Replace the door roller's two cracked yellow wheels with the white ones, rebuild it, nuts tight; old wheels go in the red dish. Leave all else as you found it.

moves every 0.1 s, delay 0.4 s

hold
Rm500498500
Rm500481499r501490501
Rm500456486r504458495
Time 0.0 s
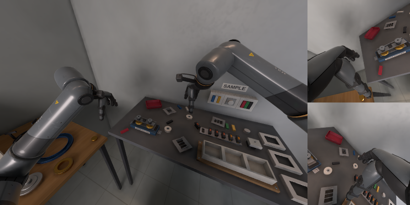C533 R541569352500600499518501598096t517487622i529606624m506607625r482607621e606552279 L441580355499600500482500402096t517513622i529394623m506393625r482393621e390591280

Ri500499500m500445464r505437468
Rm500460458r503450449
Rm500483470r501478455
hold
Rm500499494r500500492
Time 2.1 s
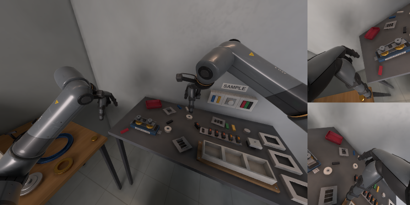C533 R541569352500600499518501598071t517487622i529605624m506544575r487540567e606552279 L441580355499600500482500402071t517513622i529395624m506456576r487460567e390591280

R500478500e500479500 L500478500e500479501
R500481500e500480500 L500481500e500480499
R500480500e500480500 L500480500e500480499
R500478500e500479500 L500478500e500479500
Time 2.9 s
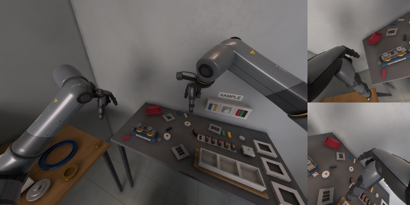C533 R541568352500600499518501598071t517487622i529605624m506544575r487540567e605553279 L441579355499600500482500402071t517513622i529395624m506456575r487460567e390592281

hold
hold
hold
L500499501
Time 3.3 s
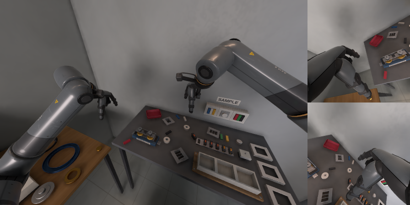C533 R541569352500600499518500598071t517487622i529605624m506544575r487540567e605553279 L441580355499600500482500402071t517513622i529395624m506456575r487460567e390592281

R500499500
B503500503
B513500513
B527501528
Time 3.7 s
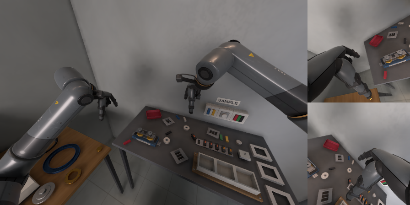C533 R541569352500600499518501598071t517487622i529605624m506544575r487540567e606552279 L441580354499600500482500402071t517513622i529395624m506456575r487460567e390591280

R499502505 B540502543
R498504508 L498504507 B549502551
B555503554
R498500502 B554503554
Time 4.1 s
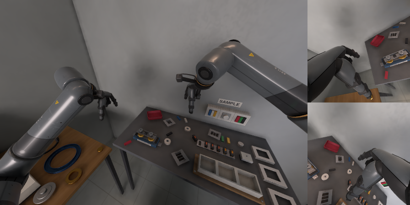C533 R541569352500600500518500598071t517487622i529605624m506544575r487540567e606553278 L441580355499600501482501402071t517513622i529395624m506456575r487460567e390591282

L499499498 B548502549
L499498496 B539502538
R501498495 B526501525
B511500511
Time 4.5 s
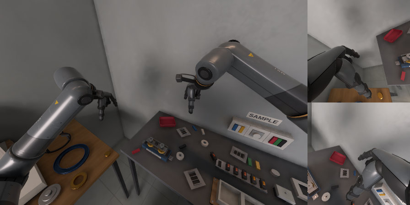C534 R541570352500600499518501598071t517487622i529605624m506544575r487540567e606552273 L441581354499600500482500402071t517513622i529395624m506456575r487460567e390591279

L502497496
R502497494
hold
hold
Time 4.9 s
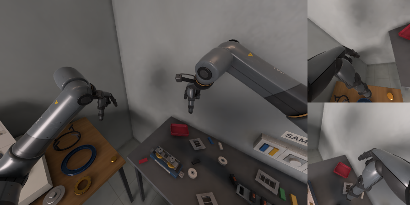C534 R541570351500600499518501598071t517487622i529605624m506544575r487540567e606552277 L441581354499600500482500402071t517513622i529395624m506456575r487460567e390591278

hold
hold
hold
hold
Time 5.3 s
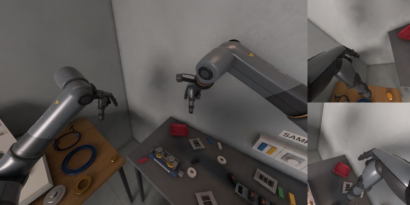C533 R541569352500600500518500598071t517487622i529605624m506544575r487540567e605552280 L441580355499600500482500402071t517513622i529395624m506456575r487460567e389591281

hold
hold
R499501501500500501500
R496502499499500503500
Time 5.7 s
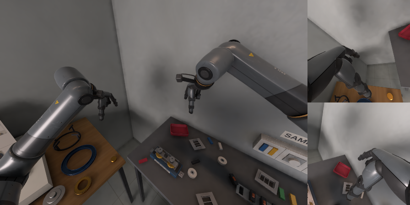C533 R541569352500600499518501598071t517487622i529605624m506544575r487540567e606552279 L441580355499600500482500402071t517513622i529395624m506456575r487460567e390591280

R491504497499501506500e500501500
R486506496498501510500e501501499
R481507495497502514500e502503498
R476508493496503518500e502505498
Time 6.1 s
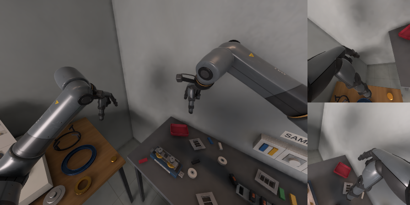C533 R541570352499600499518501598071t517487622i529605624m506544575r487540567e606552279 L441580355499600500482500402071t517513622i529395624m506456575r487460567e390591280

R471508490494504522500e502508499
R468507488492506526500e502510498
R465505486489508529500e504509497
R464502484485510532500e504510496
